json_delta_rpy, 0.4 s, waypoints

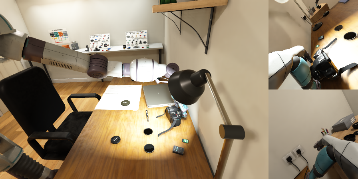R 460 -578 916, 88 32 -35, 39 -90 17, 119, tips 21 -14 152, 30 130 154, 6 130 155. L 901 202 802, 17 1 -98, -7 100 0, 53, tips 21 -7 154, 21 -108 155, 8 -54 93. Base. Camera 571 -462 1348, 7 88 -47, 99 -13 -9

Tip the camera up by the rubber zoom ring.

{"right": {"position": {"x": -0.1, "y": 0.0, "z": 0.0}, "index": {"index_x": 0.0, "index_y": -0.1, "index_z": 0.0}}, "left": {"position": {"x": 2.7, "y": 0.3, "z": -10.8}, "rotation": {"roll": 0.2, "pitch": -0.2, "yaw": 0.1}, "thumb": {"thumb_x": -0.7, "thumb_y": -0.1, "thumb_z": -0.5}, "index": {"index_x": -0.1, "index_y": 0.1, "index_z": -0.1}, "middle": {"middle_x": 0.5, "middle_y": 0.0, "middle_z": 0.0}}, "base": {"forward": -0.1, "left": -0.1, "turn_left": 0.0}}
